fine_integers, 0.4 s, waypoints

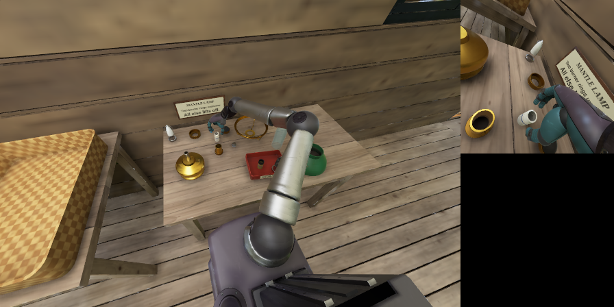R 686 11 79, 0 0 -100, 63 78 0, 50, tips 15 14 125, 23 79 126, 6 79 126, -10 41 66, -22 40 59. Base. Head -17 52. Camera 15 131 730, 59 -18 -79, -29 -96 0
68615,1104,7879,-10436,-29607,-6,4985,1471,1426,12453,2328,7923,12565,610,7900,12572,-1021,4050,6580,-2164,3953,5902,0,0,0,-2962,9063

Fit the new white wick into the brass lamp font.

68910,1203,4883,-10428,-29614,-4,4885,1461,1405,12451,2330,7884,12564,613,7842,12571,-1024,4051,6577,-2097,3960,5859,0,-2,0,-2953,9047
